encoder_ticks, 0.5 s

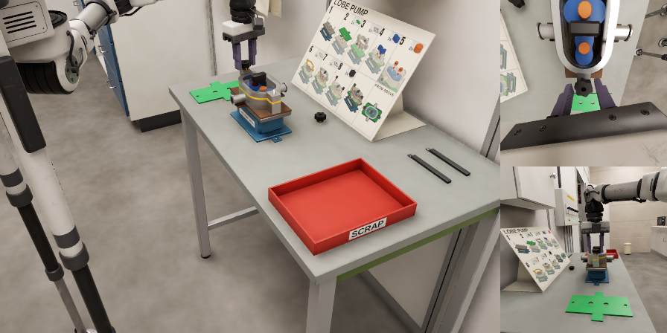R joints -39 99 81 100 80 97 34, 734 -100 153, 0 0 -100, -100 10 0, 40. Torso joints 607. Camera -76 -941 633, 56 58 -58, 70 -71 -3
1599,3169,2971,3188,2958,3152,2431,40,607

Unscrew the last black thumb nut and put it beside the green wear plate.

1601,3161,2964,3188,2964,3161,3189,40,606
